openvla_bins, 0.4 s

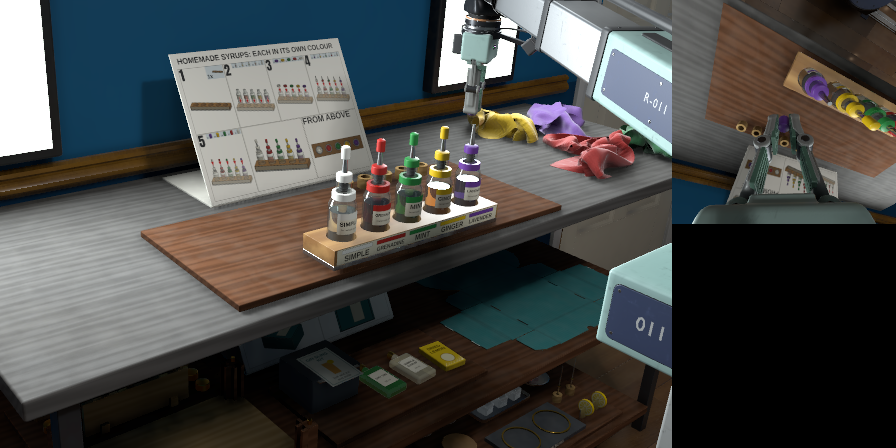R 254 -222 1505, -6 92 40, -40 34 -85, 13. Base. Camera 588, 5 -92 -39

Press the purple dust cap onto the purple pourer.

129 136 95 128 128 128 1 128 128 128
